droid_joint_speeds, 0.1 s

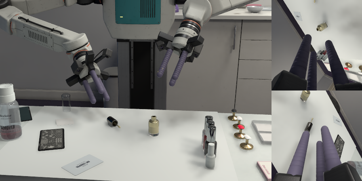R joints 76 55 79 124 -5 46 -21, 629 -62 825, 74 47 -47, 43 21 88, 34. L joints 108 58 63 122 -113 -49 158, 648 146 894, 63 -33 -70, -63 32 -71, 40. Torso joints 654. Camera 1625 160 1177, -94 -11 -31, -11 99 0

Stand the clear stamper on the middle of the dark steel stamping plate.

[0.71, 0.08, -0.21, 0.22, 1.26, 0.61, -0.55, 0.71, 0.00, 0.00, 0.00, 0.00, 0.01, 0.00, -0.01, 0.66, -0.002]
